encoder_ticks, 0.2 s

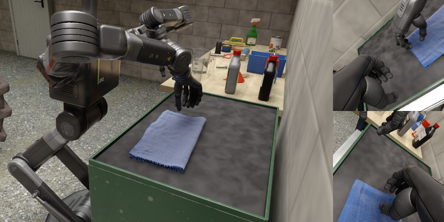R joints -48 138 57 112 128 -40 -23, 423 -80 61, 1 1 -100, 28 96 1, 30, tips 15 24 124, 21 69 126, 4 70 125, -13 70 121, -28 72 109. L joints 120 32 -81 132 87 -93 92, 333 49 124, -3 0 -100, -99 16 3, 30, tips 15 -24 125, 21 -69 125, 4 -70 125, -12 -70 121, -27 -72 109. Torso joints 257. Camera 581 -944 438, -22 88 -42, 96 27 7
1505,3621,2696,3320,3506,1593,1785,30,15,24,124,21,69,126,4,70,125,-13,70,121,-28,72,109,3418,2409,1128,3553,3037,990,3099,30,15,-24,125,21,-69,125,4,-70,125,-12,-70,121,-27,-72,109,257

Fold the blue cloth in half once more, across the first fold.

1487,3616,2677,3334,3483,1622,1784,30,15,24,124,21,70,126,4,70,125,-13,70,121,-28,72,109,3418,2409,1128,3553,3038,990,3099,30,15,-24,125,21,-69,125,4,-70,125,-12,-70,121,-28,-72,109,257
